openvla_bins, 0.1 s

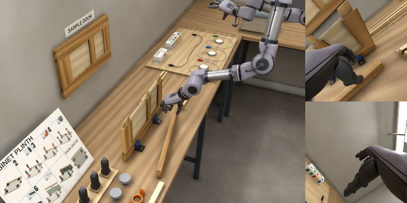R 401 -555 2066, -30 0 95, -74 -63 -24, 96, tips 15 -12 123, 26 105 124, 5 106 125, -16 106 122, -40 102 103. L 98 50 1699, -1 80 60, 92 24 -31, 44, tips 15 -18 124, 23 -77 125, 5 -76 125, -11 -40 66, -27 -38 59. Base. Camera 2010, 1 -80 -60

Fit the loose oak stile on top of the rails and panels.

128 128 128 128 128 128 255 128 128 128 128 128 128 128 128 128 128 128 128 128 128 128 128 128 128 128 128 128 117 128 128 128 128 128 128 128 128 128 128 128 128 128 128 128 130 131 130
